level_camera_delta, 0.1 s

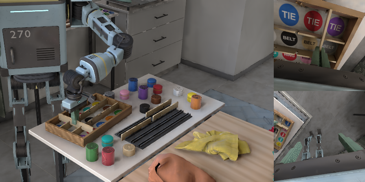R -604 654 1549, 0 100 0, -97 0 -25, 110. L -241 970 1559, 0 100 0, -56 0 -83, 4. Base. Camera 1025, 2 46 89, 100 -3 0

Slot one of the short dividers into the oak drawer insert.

R500500500 L500515500500500500497 B500500500
